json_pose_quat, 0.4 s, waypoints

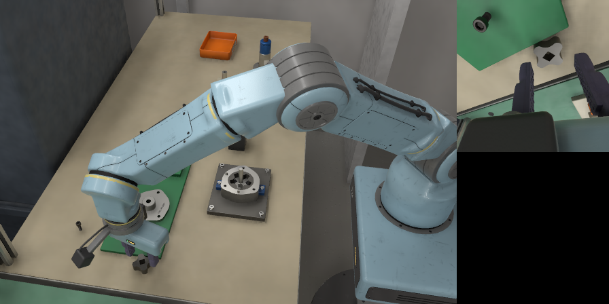R 620 257 39, 0 0 -100, -96 28 0, 42. Camera 364 688 727, 12 -72 -68, -99 -17 0
{"arm": {"position": [0.620, 0.257, 0.039], "rotation": [0.001, 0.601, -0.799, -0.001], "gripper": 0.042}}

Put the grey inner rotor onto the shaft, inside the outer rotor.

{"arm": {"position": [0.617, 0.259, 0.021], "rotation": [0.002, 0.601, -0.800, 0.002]}}
